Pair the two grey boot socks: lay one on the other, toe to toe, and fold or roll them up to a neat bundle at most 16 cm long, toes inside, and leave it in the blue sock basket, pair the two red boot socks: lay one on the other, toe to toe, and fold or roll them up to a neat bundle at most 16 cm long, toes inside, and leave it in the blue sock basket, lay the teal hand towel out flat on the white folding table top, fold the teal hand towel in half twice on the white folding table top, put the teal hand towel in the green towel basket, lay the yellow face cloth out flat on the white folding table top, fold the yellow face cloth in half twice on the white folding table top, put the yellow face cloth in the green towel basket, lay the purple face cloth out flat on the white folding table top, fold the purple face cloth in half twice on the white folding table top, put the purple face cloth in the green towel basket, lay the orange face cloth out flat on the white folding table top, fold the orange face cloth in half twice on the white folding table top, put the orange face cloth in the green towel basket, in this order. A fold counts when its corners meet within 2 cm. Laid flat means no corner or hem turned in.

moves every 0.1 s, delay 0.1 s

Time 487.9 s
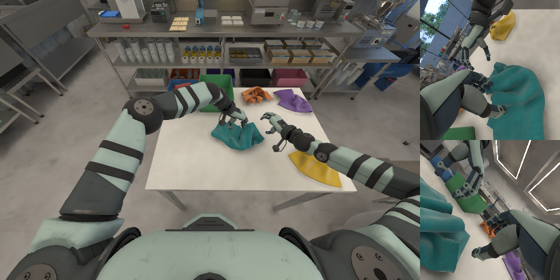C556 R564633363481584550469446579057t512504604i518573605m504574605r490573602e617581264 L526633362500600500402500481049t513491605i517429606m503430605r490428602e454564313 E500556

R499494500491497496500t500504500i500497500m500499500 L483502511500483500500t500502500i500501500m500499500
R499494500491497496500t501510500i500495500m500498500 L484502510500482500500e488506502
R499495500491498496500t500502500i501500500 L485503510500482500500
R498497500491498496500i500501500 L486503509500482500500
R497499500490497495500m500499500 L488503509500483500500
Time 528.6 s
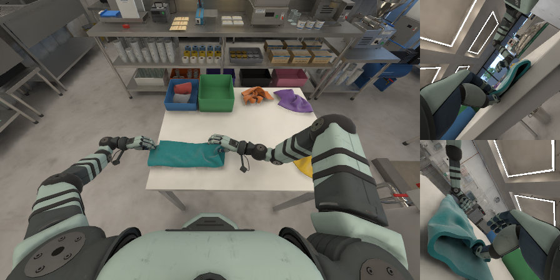C556 R501643340431568527437426524052t513507604i518571605m503572605r490572602e576575308 L425651342576565505436576495000t512469606i516457606m504457607r489462602e388605281 E500556

hold
hold
R500499499501500501500
hold
R501500499500500500500
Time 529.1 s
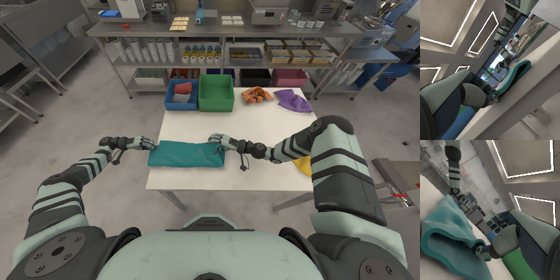C556 R500643341430567526438425524052t513507604i518571605m503572605r490572602e575576308 L425651342576565505436576495000t512469606i516457606m504457607r489462602e388605281 E500556

hold
R501499499 L501499499
hold
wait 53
R499500499
R498500500
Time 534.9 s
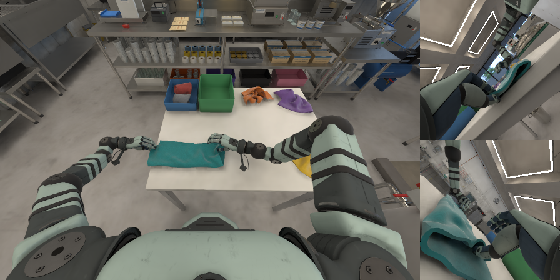C556 R501643341430567526438426524052t513507604i518571605m503572605r490572602e575576308 L425651342576565505436576495000t512469606i516457606m504457607r489462602e388605281 E500556

R498499500
R498499500
R498499500
R498500500500500499500
hold
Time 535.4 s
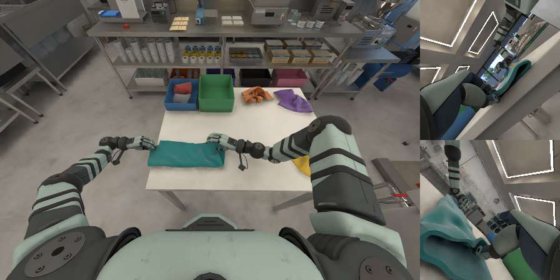C556 R499644341430567526438426524052t513507604i518571605m503572605r490572602e574577309 L425651342576565505436576495000t512469606i516457606m504457607r489462602e388605281 E500556

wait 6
Rt500502500i500498500m500499500r500499500
R502500498t500505500i500495500m500495500r500496500
Rt500506500i500494500r500495500
R502500498t500506500i500495500m500495500r500495500
R502500499t500505500i500495500m500495500r500495500
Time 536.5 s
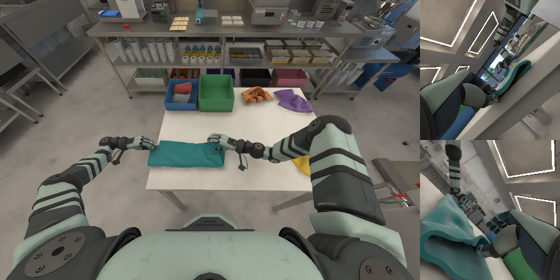C556 R499644341431567526437426524043t513511604i518566605m503567605r490568602e574576309 L425651342576565505436576495000t512469606i516457606m504457607r489462602e388605281 E500556

R502500498t500504500i500495500m500495500r500495500
R502500498t500504500m500495500r500495500
R502500498i500496500m500495500r500495500
R502500499t500504500i500496500m500495500r500495500
R502500499i500496500m500495500r500495500
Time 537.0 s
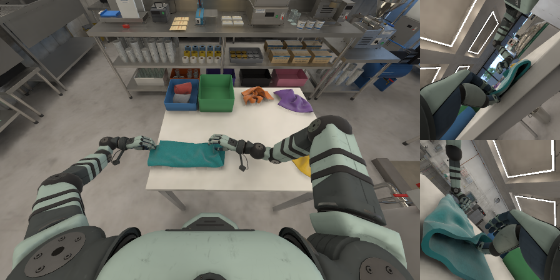C556 R500644341431567526437426524031t513517604i518560605m503560605r490561602e575576309 L425651342576565505436576495000t512469606i516457606m504457607r489462602e388605281 E500556

R502500499t499504500i500496500m500495500r500494500
R502500498t499504500i500496500m500495500r500494500
R502500498501500501500t500504500i500496500m500495500r500494500
R502500498t500504500i500496500m500495500r500494500
R502500499t500504500i500496500m500495500r500494500
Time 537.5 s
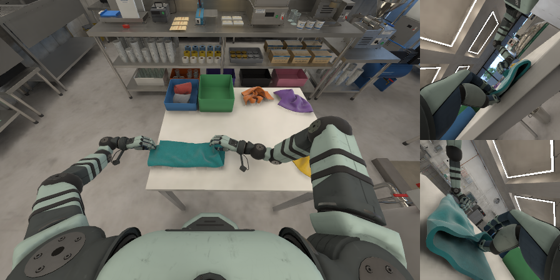C556 R501645340431567527437426523019t513522604i518554605m503553605r490552602e575577308 L425651342576565505436576495000t512469606i516457606m504457607r489462602e388605281 E500556

R502500499t500504500i500496500m500495500r500494500e507503497
Rt500504500i500496500m500494500r500494500e509504496
R502500498t500505500i500496500m500494500r500494500
R502501498t500505500i500496500m500494500r500494499
Rt500505500i500496500m500494499r500494499
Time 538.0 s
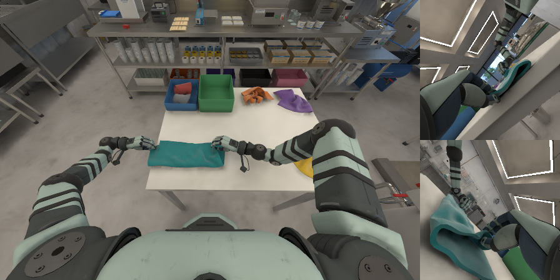C556 R501645340430567527438425523006t513528604i518548605m503544606r490543603e578578307 L425651342576565505436576495000t512469606i516457606m504457607r489462602e388606281 E500556

R501500499t500505500i500496500m500494499
Rt500506500i500495500
Rt500507499i500494499
Rt500503499i500493499
Rt500505499m500497499
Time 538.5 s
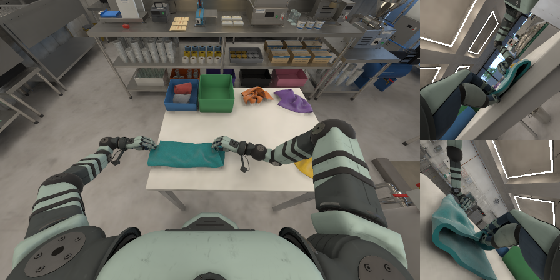C556 R501645340430567527438425523001t512529606i518545606m503541607r490538602e578579307 L425651342576565505436576495000t512469606i516457606m504457607r489462602e388606281 E500556

Rt501513497i499494498m501495498
Rt502520494i499492497m501494497
Rt502525491i498490496m501491496
Rt502525490i498489495m501491495
hold
hold
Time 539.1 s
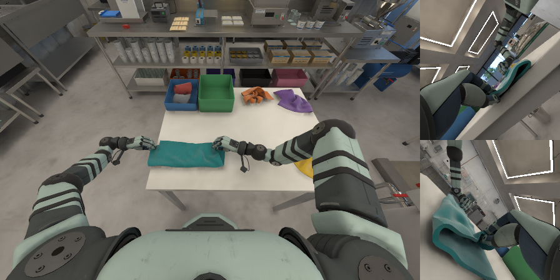C556 R501645340430567527438425523000t511530606i515542605m504541607r490538602e578579307 L425651342576565505436576495000t512469606i516457606m504457607r489462602e388606281 E500556

hold
Rt503524491
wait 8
R501499499
R501498499 L501498499
R502497499 L501496498
R504496498500499500500 L501492498
R505494498 L502489497501499499500
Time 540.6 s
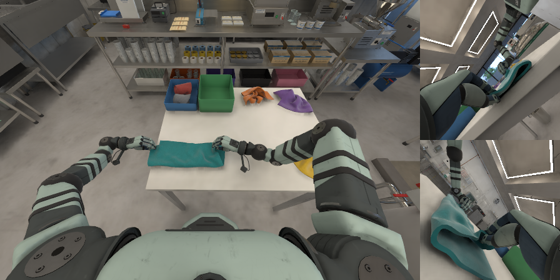C556 R502645340430567527438425523000t512530606i514543605m506542607r490538602e578578307 L425650342576565505436576495000t512469606i516457606m504457607r489462602e388605281 E500556

R506492497499499500500 L502487496
R507492497499498500500 L503487495
R509492497500497500500 L504486496500500501500
R510493497500497500500 L506487495
R511493495500496500500 L507487495500501502500
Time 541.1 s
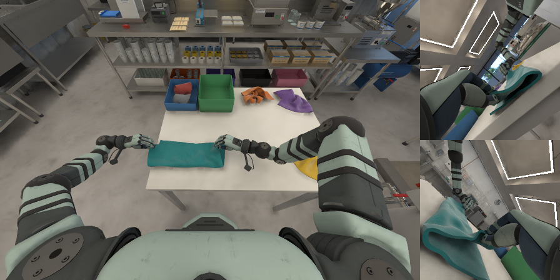C556 R505641339430567524437426522000t512530606i514543605m506542607r490538602e580575306 L426645341576564506436577495000t512469606i516457606m504457607r489462602e384600279 E500556

R512494495500496500500 L508488494
R511494495500497500500 L509489494500500501500
R510496495500497500500 L509491494500500501500
R508497496 L507494496500500501500
R505498498500498500500 L504496497
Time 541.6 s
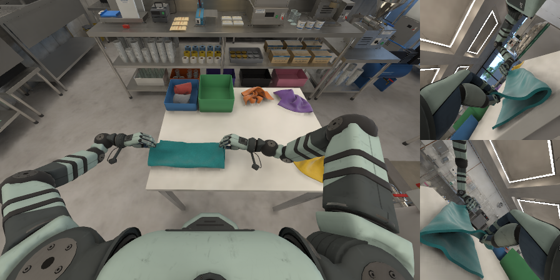C556 R510639337428567519435426518000t512530606i514543606m506542607r490538602e583572305 L429639338575566506434575495000t512469606i516457606m504457607r489462602e380592278 E500556

R503499499500499500500
R501499499
hold
hold
hold
R501497498 L501496498500500501500
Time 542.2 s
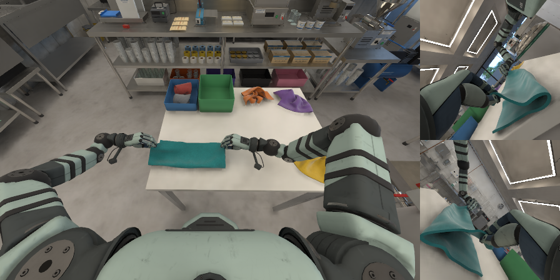C556 R511638336428567518435426517000t512530606i514543606m506542607r490538602e584571304 L430638338575566506434575495000t512469606i516457606m504457607r489462602e380590278 E500556

R500493496 L500493496
R499488493500499499500 L499487492
R499483491500498499500 L498482489500500502500
R498478488500498499500 L496476487
R498476486500498499500 L496474485500500502500
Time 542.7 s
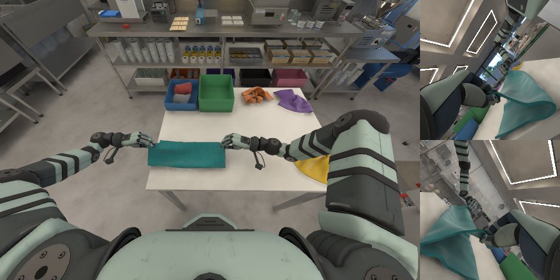C556 R510634334429568517434426516000t512530606i514543606m506542607r490538602e584566304 L429634335574567506433574495000t512469606i516457606m504457607r489462602e377584275 E500556

R498475485500498498500 L496475483500500502500
R498476484500497498500 L496475483500500503500
R497476483500497499500 L496475482
R497478482 L496476481e493486473
R498480483500498499500e504481490 L496478482500500501500e492492471
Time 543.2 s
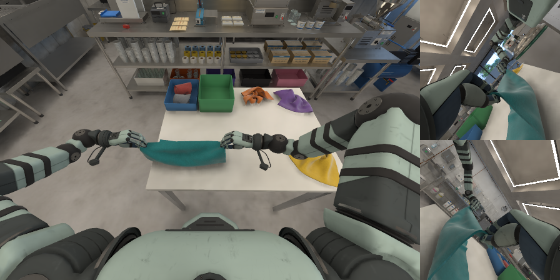C556 R509621327430570514432428514000t512530606i514543606m506541607r490538602e584552300 L427622328571570506430571494000t512469606i516457606m504457607r489462602e372571265 E500556

R498482484500498499500e503483490 L496480483e493498472
R499484485500498500500 L497483484e495504474
R499488487500498500500 L498486487500500501500e496512478
R499490489 L498488489
R499491490499499500500 L498490488
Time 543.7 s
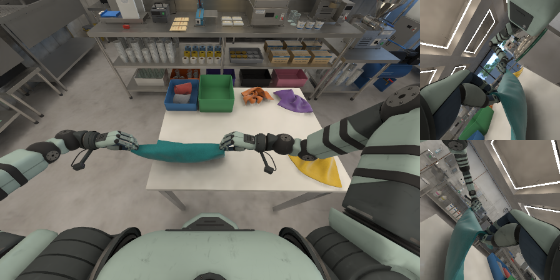C556 R507613319430570512431429511000t512530606i514543606m506541607r490538602e585543296 L425613320571570506430571494000t512469606i516457606m504457607r489462602e368572251 E500556

R500492492 L499491489
R500494493500499500500 L500493491500501501500
L500496494
hold
L501499498
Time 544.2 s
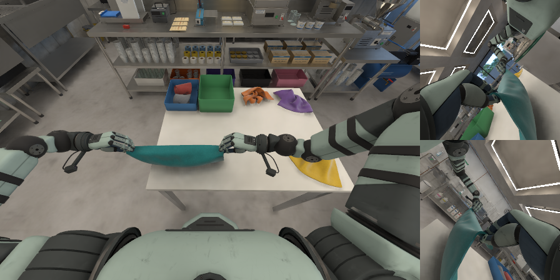C556 R506610315430570510430429511000t512530606i514543606m506541607r490538602e585539294 L425609317570571506429571495000t512469606i516457606m504457607r489462602e368581247 E500556

R501499499
hold
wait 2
R502499499 L500499497
hold
hold
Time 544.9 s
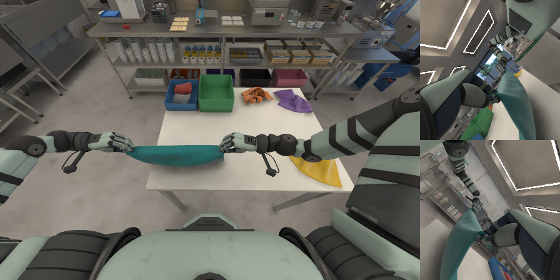C556 R507609315430570510430429511000t512530606i514543606m506541607r490538602e585539294 L424610316570571505429570495000t512469606i516457606m504457607r489462602e368581247 E500556

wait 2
R501500499
R501502497 L501501498
R501504496 L501504497
R501508493 L500508496500499500500
R501513491 L500512495e500501497
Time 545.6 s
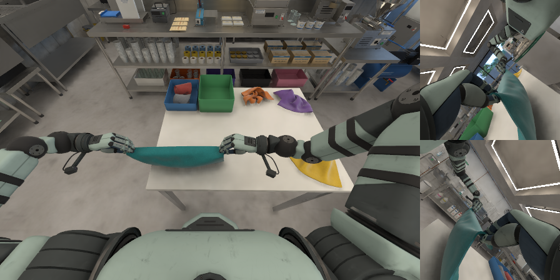C556 R507611314430570511430429511000t512530606i514543606m506541607r490538602e586540294 L425611316570571505429570495000t512469606i516457606m504457607r489462602e368581246 E500556

R501517490500500499500 L500516495500499500500e501497497
R501519491 L500519495e500495500
R501520494 L500519497500499500500e499494502
R501521498 L500520499
R501521500 L500521501
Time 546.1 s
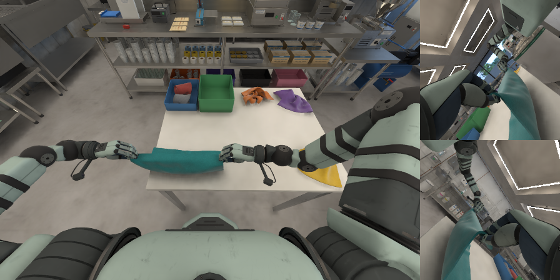C556 R507621311430571510430430511000t512530606i514543606m506542607r490538602e586547298 L424620314570571506430571493000t512469606i516457606m504457607r489462602e368580246 E500556

R501521502 L500521503e500477520
R501521503 L501521503e502484524
R501520504 L502520505e504496525
R501518506 L502518508e505502526
R501517509 L502517510
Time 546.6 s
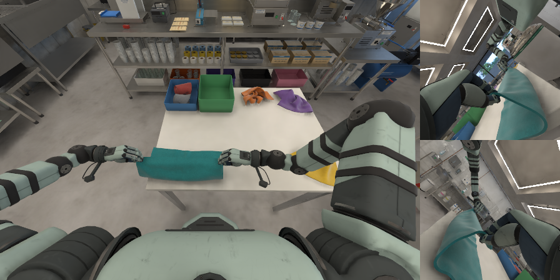C556 R507632313431571510430430511000t512530606i514543606m506542607r490538602e585558302 L424632317570571506429570493000t512469606i516457606m504457607r489462602e369573256 E500556

R501514511 L502514511501500499500
R501511511 L502512511
R501507508 L501508508
R501504504 L501504505
R500502501
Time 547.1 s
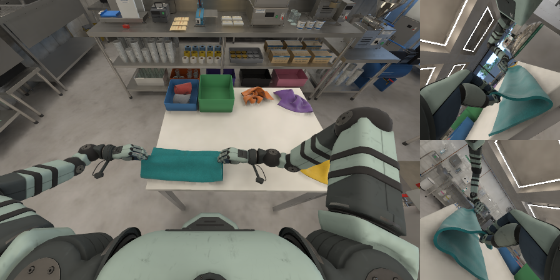C556 R507638318431571510430430511000t512530606i514543606m506541607r490538602e584565304 L424638322571571507430571494000t512469606i516457606m504457607r489462602e372578265 E500556

hold
hold
L501499499
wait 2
R502499500 L501499501
R502500501 L502499503
R503501504501501500500 L503500507500501501500
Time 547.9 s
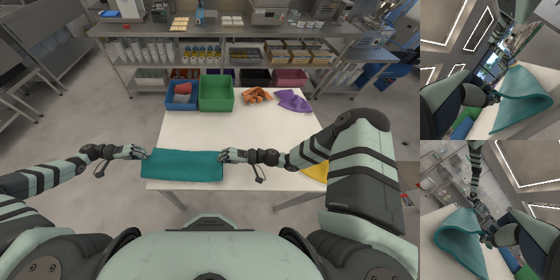C556 R507639319431571511430430511000t512530606i514543606m506541607r490538602e583566304 L424639323570571507430571493000t512469606i516457606m504457607r489462602e372579267 E500556

R503502505500501499500 L504501510500502502500
R504503507500501499500 L505503513500502502500
R504504508500502499500 L505504515500502502500
R504504508500502499500 L505505515499503502500
R504505508500502498500 L505504514499503502500
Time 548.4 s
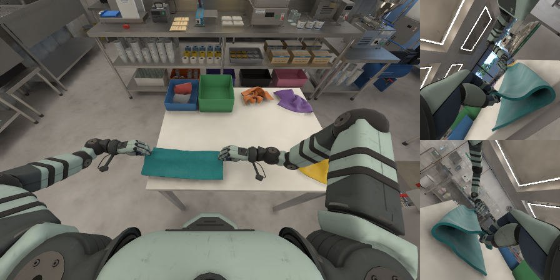C556 R508640322432572512429431512000t512530606i514543606m506541607r490538602e584567304 L426640329569572505428569495000t512469606i516457606m504457607r489462602e375581273 E500556

R504506508500502498500 L505505514500502502500
R504507507500502497500 L505506513500502503500
R504507507500502497500 L505507512500502503500
R504506506499502497500 L505506510500502503500
R503505504 L503505506
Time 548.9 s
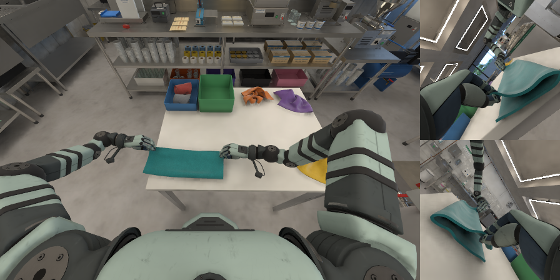C556 R510644327436575514426434515000t512530606i514543605m506541607r490538602e583568305 L428644337566575501425566498000t512469606i516457606m504457607r489462602e380585281 E500556

R502503502500501499500 L502502503
L501500501501500501500
hold
hold
hold
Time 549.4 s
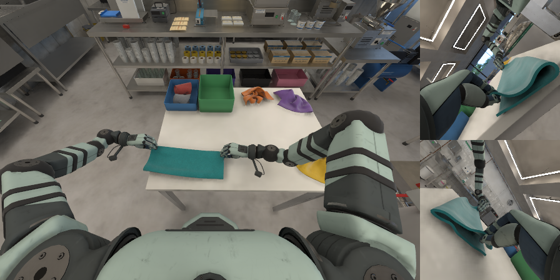C556 R511645328437576515426435517000t512530606i514543605m506541607r490538602e583568305 L429645339564577500423564499000t512469606i516457606m504457607r489462602e382587283 E500556

hold
hold
L500499500
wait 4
R501501500 L501500499
R501502501 L501502499
R501502502 L501503499
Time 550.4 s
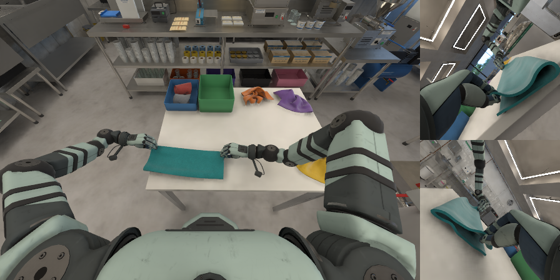C556 R511646328437576515426435517000t512530606i514543605m506541607r490538602e583568305 L428645340564577500423564499000t512469606i516457606m504457607r489462602e382587283 E500556

R501502503 L501503499
R501502502500499500500 L500502499
R501502502 L500502498
hold
hold
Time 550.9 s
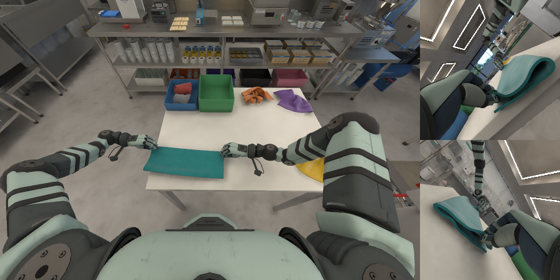C556 R511647330437576514425435516000t512530606i514543605m506541607r490538602e582570305 L428647340564577500423564499000t512469606i516457606m504457607r489462602e383588283 E500556

R501500498 L501499499
hold
R501500499
hold
R500498499t502520493i502490496m498493496r499503501 L502498499t502481493i501512495m500506497r500497501
R499497500t501503498i502502500m498506499r499511502 L503496499t501497498i502496500m499492499r499489502
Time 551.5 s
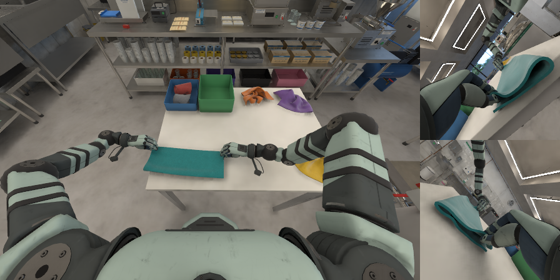C556 R511647330437576514425435516000t512530606i514543605m506542607r490538602e582570305 L428648340564577500423564499000t512469606i516457606m504457607r489462602e383588283 E500556

R498496500500501499500t501485499i501519501m498523500r498524502 L503495499t500516500i501479501m499482500r498472502
R499496500t501477499i502524500m500525499r500526500 L502495500t499523499i499474500m500475499r500474500
R500496499t501476499m500520499 L500496499t500524499i499479499
R502497499t500487499i502514498m500512498r502509499 L499497499t500513499i499488499m500488499r502492498
R503498499i501506499r501507499 L498497498500500499500r501494499
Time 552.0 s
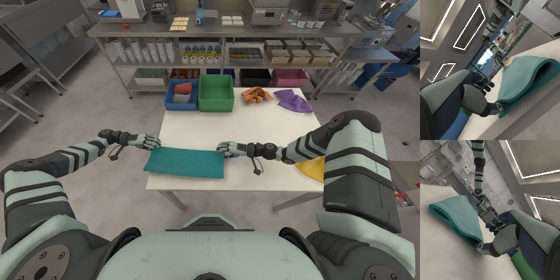C556 R510646330438577514425436517044t513510605i517566606m503566606r489566603e582568305 L429646340564577500423564499045t512490605i518433606m503433606r489434603e383587283 E500556

R504498499500500499500 L497497498t500501500
R504497498m500501500 L496498498
R505497498r500501500 L496497498500500499500
R505497499500500499500 L496497498
R504498499 L496498498
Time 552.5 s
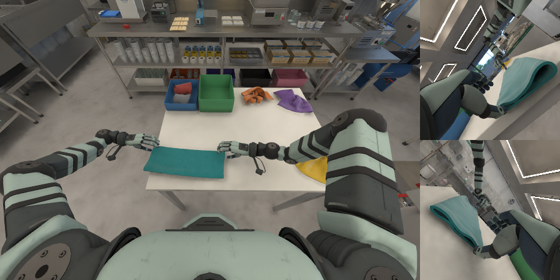C556 R512645330439578514424437517051t513507604i518570605m503571605r489571602e583567305 L427645339566576500424566499050t512492604i517430606m503430606r490429602e382588282 E500556

R504498498499501499500 L497499498
R504498499499501499500 L497499497500500499500
R504497499 L497498497
R504497498500500499500 L497498498
R504497498500501498500 L498499498500500499500
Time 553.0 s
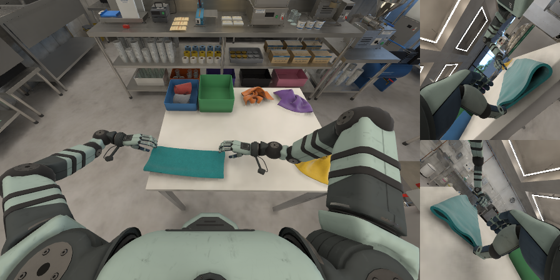C556 R514644330440579514423439519051t513507604i518570605m503571605r489571602e584564304 L424644339566575500425566499050t512492605i517430606m503430606r490429602e382589281 E500556

R504498499 L498499497
R504498499500501499500 L497499497
R504498499500501499500 L497499498
R504498499500501498500 L497499498500500499500
R504498499 L497498497
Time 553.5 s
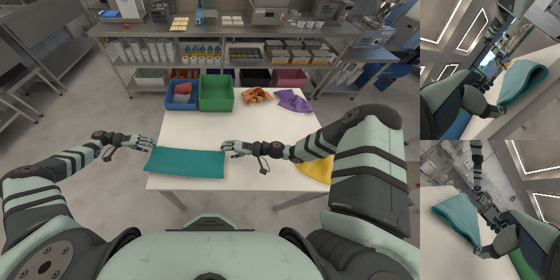C556 R516643330443581515422441520051t513507604i518570605m503571605r489571602e584562303 L423644338567574500426567499050t512492605i517430606m503430606r490429602e381590280 E500556

R504497499500500499500 L497499497
R504497499499500499500 L497499498
R503498499 L498499498
R502499499500501499500
L501499498501500499500
